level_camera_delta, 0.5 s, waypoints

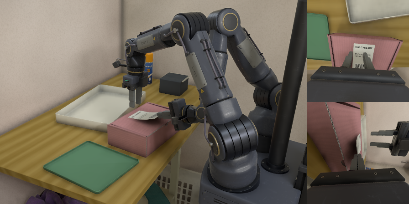R 50 550 1218, -70 33 63, -29 -94 18, 0. L -52 516 1253, 0 100 0, 52 0 85, 33. Base. Camera 1504, 1 38 93, 100 -4 0

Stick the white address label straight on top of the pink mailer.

R501510500500500500501 L506554527500500500500 B500500500
